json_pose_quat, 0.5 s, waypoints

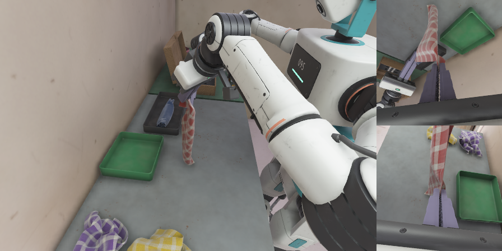R 467 -69 213, 6 68 -73, 100 -4 5, 3. L 469 97 344, 33 -54 -77, 70 69 -18, 4. Base. Camera 409 623 624, 7 -81 -58, -99 -11 4
{"right": {"position": [0.467, -0.069, 0.213], "rotation": [0.238, -0.663, -0.652, -0.282], "gripper": 0.003}, "left": {"position": [0.469, 0.097, 0.344], "rotation": [0.268, 0.339, 0.878, -0.205], "gripper": 0.004}, "base": [0.000, 0.000, 0.000]}

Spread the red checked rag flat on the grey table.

{"right": {"position": [0.482, -0.102, 0.274], "rotation": [0.113, -0.687, -0.686, -0.209], "gripper": 0.000}, "left": {"position": [0.481, 0.096, 0.333], "rotation": [0.256, 0.309, 0.897, -0.186], "gripper": 0.005}}
